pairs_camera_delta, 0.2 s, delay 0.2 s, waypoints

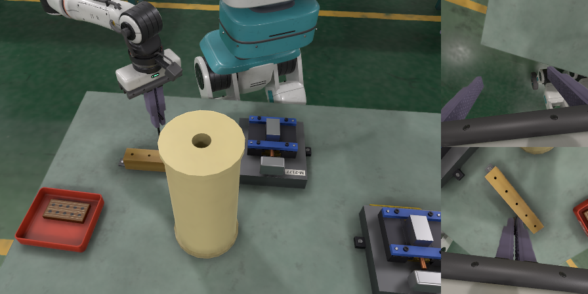R -148 -64 885, -1 63 77, -80 46 -39, 4. L 605 -295 904, 0 65 76, -94 26 -22, 128. Base. Camera 790, 0 -65 -76

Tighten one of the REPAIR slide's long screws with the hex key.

R: position x=+50 y=-9 z=-1 rotation rx=+0.3 ry=-16.3 rz=-20.3 grip=-4 | L: position x=+0 y=+0 z=+1 | base forward=+0 left=+0 turn_left=+0.0
